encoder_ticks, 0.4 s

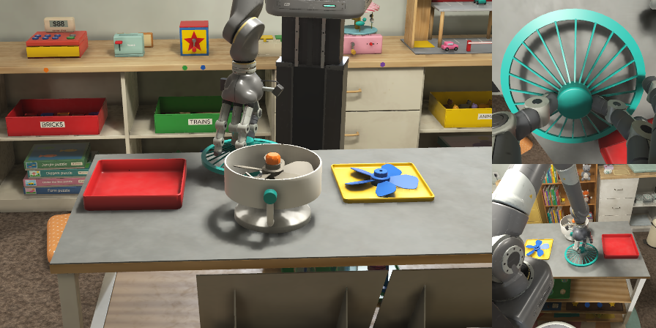R joints 4 52 -3 107 0 25 -8, 563 -52 98, -1 0 -100, 99 -17 -1, 38, tips 0 -31 175, 30 95 176, 0 30 178, -30 95 176. Torso joints 907. Base. Camera 2265 425 747, -89 -25 -38, -27 96 -1
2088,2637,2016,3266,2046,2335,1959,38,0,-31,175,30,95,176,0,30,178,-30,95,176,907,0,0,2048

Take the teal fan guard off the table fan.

2090,2694,2019,3240,2064,2297,1979,23,0,8,157,30,95,176,0,-27,145,-30,95,176,907,0,0,2048
